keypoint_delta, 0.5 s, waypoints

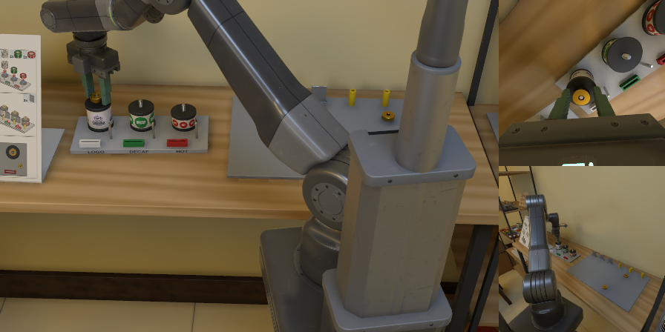R -325 883 1356, -1 100 0, 82 0 -57, 39. Base. Camera 975, 1 62 78, 100 -1 0

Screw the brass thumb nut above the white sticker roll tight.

R500500499490500458509500545 B500500500
